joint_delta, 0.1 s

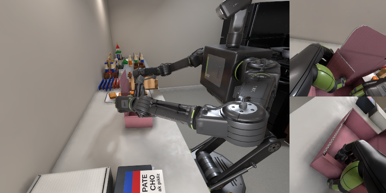R joints 58 36 -58 90 91 -74 -46, 485 -101 857, 1 1 -100, 4 100 1, 52, tips 15 13 124, 21 79 125, 4 82 125, -13 81 122, -28 83 109. L joints 81 46 -91 91 128 -16 28, 574 50 993, -9 -91 -40, -99 11 -1, 29, tips 15 -27 123, 21 -71 125, 4 -72 125, -13 -70 122, -28 -72 109. Torso joints 376. Base. Camera 518 688 1312, -6 -90 -44, -99 9 -5

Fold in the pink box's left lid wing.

R499497489494489494502485t501503500i500496500m500500501r500500500l500499500 L503489498490498501504487t501492498i500507499m500505500r500502500l501503500 B500500500
